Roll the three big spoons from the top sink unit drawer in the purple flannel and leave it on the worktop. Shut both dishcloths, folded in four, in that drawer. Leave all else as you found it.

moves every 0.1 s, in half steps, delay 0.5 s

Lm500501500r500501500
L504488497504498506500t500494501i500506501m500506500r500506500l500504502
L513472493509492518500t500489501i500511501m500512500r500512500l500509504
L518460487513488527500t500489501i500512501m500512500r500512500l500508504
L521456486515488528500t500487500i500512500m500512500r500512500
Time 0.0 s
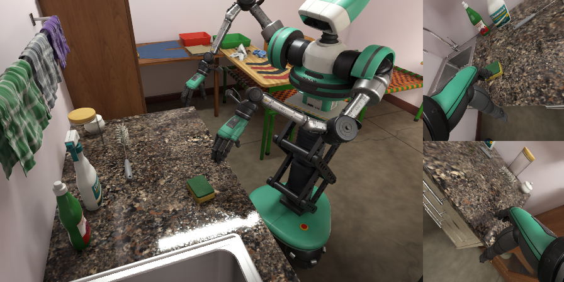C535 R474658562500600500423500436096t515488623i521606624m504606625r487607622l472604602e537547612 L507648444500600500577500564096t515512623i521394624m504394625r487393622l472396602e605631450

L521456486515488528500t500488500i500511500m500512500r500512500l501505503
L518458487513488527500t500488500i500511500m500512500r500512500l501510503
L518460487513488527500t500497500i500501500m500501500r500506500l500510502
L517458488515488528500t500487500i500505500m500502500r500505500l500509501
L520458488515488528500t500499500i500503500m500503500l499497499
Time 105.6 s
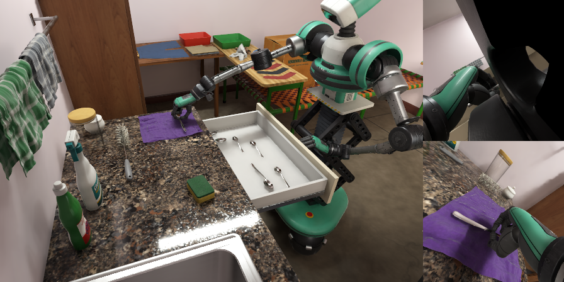C535 R454669534474596492409473469000t517537606i519552609m507545565r490542558l478541553e558615594 L600701521412546509546589496000t519457622i522444625m505453622r487448621l473446610e676644457

Rt500493501i499510500m500499504r500500502l501499502
Rt500493500i499510499m500499505l501498503
Rt500496500i499508499m500499507r500497504l500499502
Rr500498504l500500502
Rm500500504l500500502
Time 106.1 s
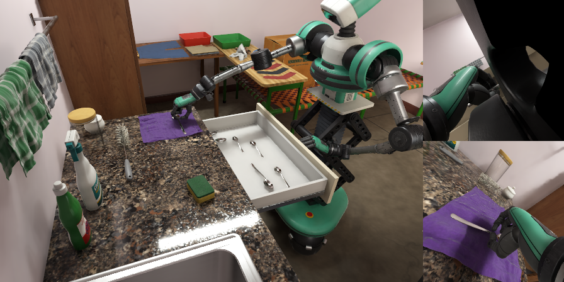C535 R454669534474596492409473469000t517535606i519555609m507545565r490542558l478541553e558615594 L600701521412546509546589496000t519457622i522444625m505453622r487448621l473446610e676644457

Rr500500502
Rr500500502l500500502
Rr500500502
Rl500500502
R502494501t500499500i500501500
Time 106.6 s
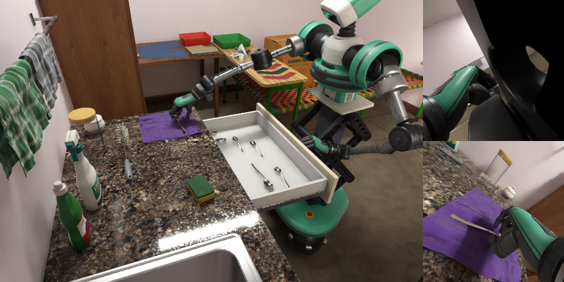C535 R454669534474596492409473469010t517529606i518565608m507543573r490540563l478540556e558615594 L600701521412546509546589496000t519457622i522444625m505453622r487448621l473446610e676644457

R504476502
R506458505498498499500l501500501
R513456509499492497500e483486552
R523464512503484495500
R531470513505478489500
R535474515506474487500
R537476516507472486500
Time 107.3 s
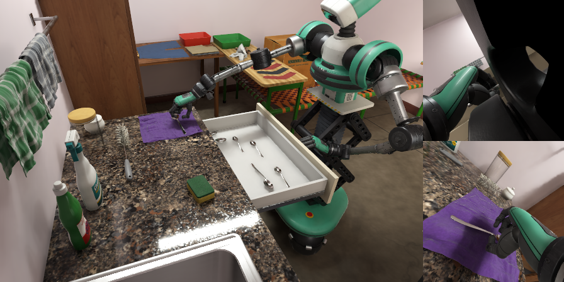C535 R455667534474596492409473469011t518529606i518565608m507544574r490540566l478539559e557615595 L600701521412546509546589496000t519457622i522444625m505453622r487448621l473446610e676644457

R537478516507470486500
R535480515506470487500
R533486514504470491500
R530494511505468494500
R529500510504468496500
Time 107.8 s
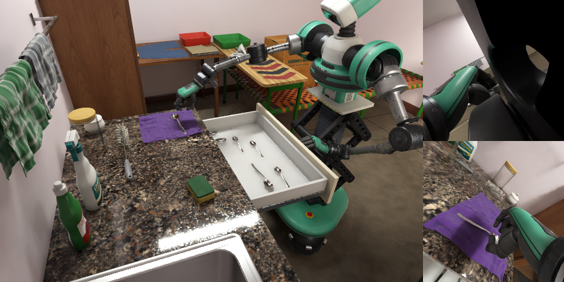C535 R462658537482598491414480453011t518528606i518566608m507544574r490540566l479539560e554612609 L600701521412546509546589496000t519457622i522444625m505453622r487448621l473446610e676644457

R528502507504468497500
R528502507504468497500
R528502507504468497500
R528502507504468497500
R526502506504468497500
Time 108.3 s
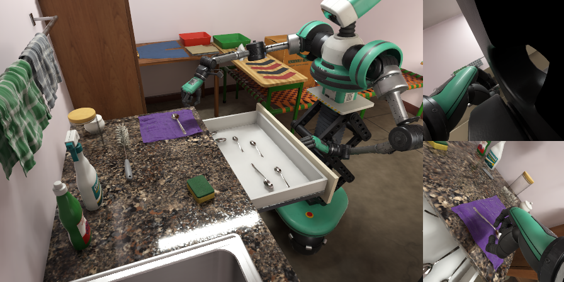C535 R470654540492599493428489432011t518528606i518566608m507544574r490540566l479539560e553611616 L600701521412546509546589496000t519457622i522444625m505453622r487448621l473446610e676644457

R526502506504468497500
R528502507505468498500
R528502507505468498500
R528502507504468497500
R528502507504468497500e498494495
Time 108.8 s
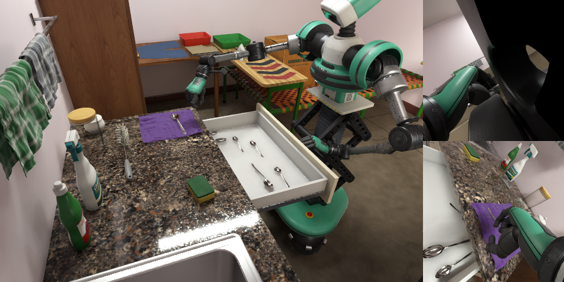C535 R478655542496600495453493412011t518528606i518566608m507544574r490540566l479539560e554613619 L600701521412546509546589496000t519457622i522444625m505453622r487448621l473446610e676644457

R525502508503468499500e498492495
R523500507503470499500
R518500505503480499500
hold
hold
